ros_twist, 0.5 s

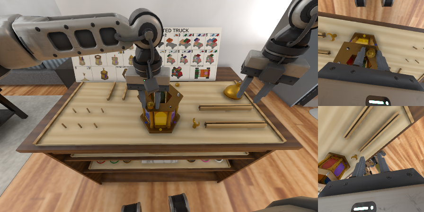R 343 -327 194, 1 0 -100, -62 -78 -1, 36. L 388 -28 161, 0 0 -100, 23 97 0, 33. Base. Head -9 46. Camera 120 -13 428, 69 -11 -72, -16 -99 0

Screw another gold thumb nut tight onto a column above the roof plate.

right_twist: {linear: {x: 0.000, y: 0.000, z: 0.000}, angular: {x: 0.00, y: 0.00, z: 0.00}}
right_gripper: {position: 0.036}
left_twist: {linear: {x: 0.000, y: 0.000, z: 0.000}, angular: {x: 0.00, y: 0.00, z: 1.71}}
left_gripper: {position: 0.033}
cmd_vel: {linear: {x: 0.000, y: 0.000}, angular: {z: 0.000}}
head: {pan: 0.00, tilt: 0.00}
